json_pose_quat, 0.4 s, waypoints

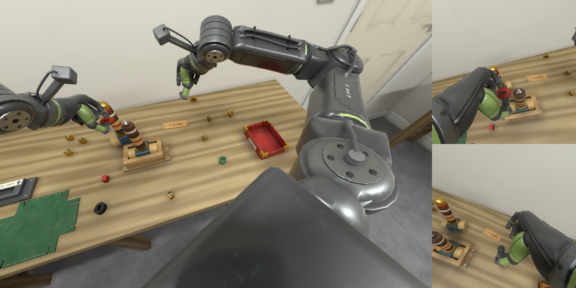R 483 -255 235, 16 35 -92, 91 -42 -1, 29, tips 16 17 107, 16 78 108, 6 43 74, -10 40 66, -21 39 60. L 524 -36 212, -9 -38 -92, -97 24 -1, 14, tips 17 -26 106, 17 -65 108, 6 -45 65, -10 -42 58, -22 -41 52. Base. Head -41 53. Camera 78 -51 549, 45 -39 -80, -66 -75 0
{"right": {"position": [0.483, -0.255, 0.235], "rotation": [0.109, -0.827, -0.526, -0.164], "gripper": 0.029, "thumb": [0.016, 0.017, 0.107], "index": [0.016, 0.078, 0.108], "middle": [0.006, 0.043, 0.074], "ring": [-0.010, 0.040, 0.066], "little": [-0.021, 0.039, 0.060]}, "left": {"position": [0.524, -0.036, 0.212], "rotation": [0.153, 0.605, -0.772, 0.124], "gripper": 0.014, "thumb": [0.017, -0.026, 0.106], "index": [0.017, -0.065, 0.108], "middle": [0.006, -0.045, 0.065], "ring": [-0.010, -0.042, 0.058], "little": [-0.022, -0.041, 0.052]}, "base": [0.000, 0.000, 0.000], "head": [-0.724, 0.931]}

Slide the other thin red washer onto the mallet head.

{"right": {"position": [0.483, -0.255, 0.236], "gripper": 0.030, "thumb": [0.015, 0.016, 0.107], "index": [0.016, 0.079, 0.107], "ring": [-0.010, 0.040, 0.065]}, "left": {"position": [0.523, -0.042, 0.211], "rotation": [0.152, 0.608, -0.769, 0.125], "gripper": 0.011, "thumb": [0.017, -0.027, 0.106], "index": [0.018, -0.062, 0.106], "ring": [-0.010, -0.041, 0.058], "little": [-0.021, -0.041, 0.052]}, "base": [0.000, 0.000, 0.001]}
